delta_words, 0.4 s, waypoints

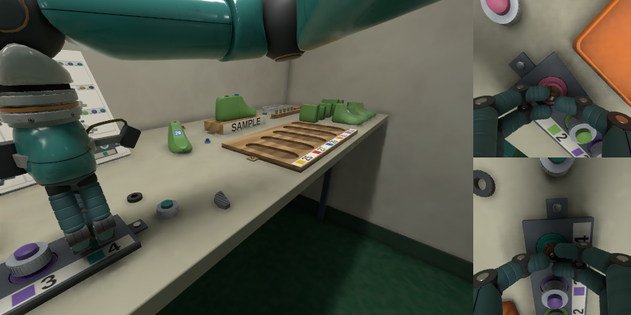R -186 188 201, 1 100 1, 73 0 -68, 2, tips 0 -11 129, 12 11 131, -12 7 130. L -298 188 75, 0 100 1, -10 -1 100, 3, tips 0 11 129, 12 -11 131, -12 -7 130. Base. Head -52 22. Camera 1054, 0 37 93, 100 0 0

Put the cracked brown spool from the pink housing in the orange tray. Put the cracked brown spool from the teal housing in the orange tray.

R up 5 close 2t500502499i500496498m500499500 L up 5 close 3t500498499i500504498m500500500 B500500500
